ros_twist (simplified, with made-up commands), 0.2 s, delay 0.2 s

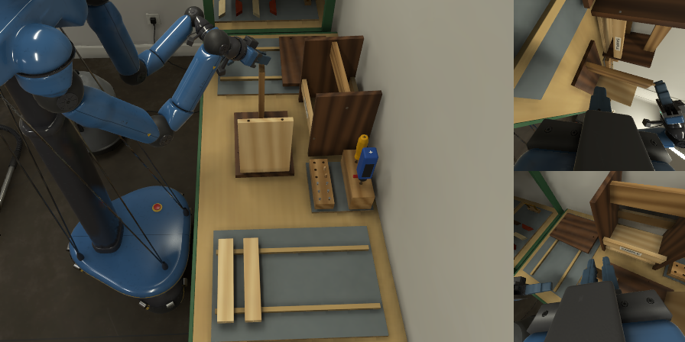R 577 149 295, 62 45 -64, 58 -81 -1, 14. L 457 319 144, 59 -73 -35, 22 -27 94, 0. Base. Camera 526 -1026 1278, 1 59 -80, 100 -2 0

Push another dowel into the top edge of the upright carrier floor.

right_twist: {linear: {x: 0.112, y: -0.162, z: 0.063}, angular: {x: -0.10, y: -0.07, z: -0.02}}
right_gripper: {position: 0.016}
left_twist: {linear: {x: 0.000, y: 0.000, z: 0.000}, angular: {x: 0.00, y: 0.00, z: 0.00}}
left_gripper: {position: 0.000}
cmd_vel: {linear: {x: 0.000, y: 0.000}, angular: {z: 0.00}}
